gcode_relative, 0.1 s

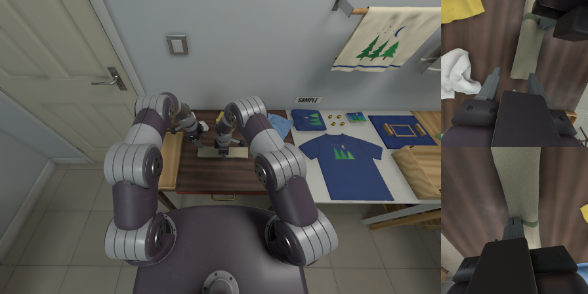R 482 -15 812, 0 0 -100, 100 -2 0, 1. L 533 107 859, 0 -26 -97, -100 1 -1, 56. Base. Head 0 57. Camera 13 1 1616, 54 0 -84, 0 -100 0

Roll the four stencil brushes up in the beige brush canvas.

T1 G91 G1 X0.0 Y0.0 Z0.0 A0.0 B0.0 C0.0 S5.5
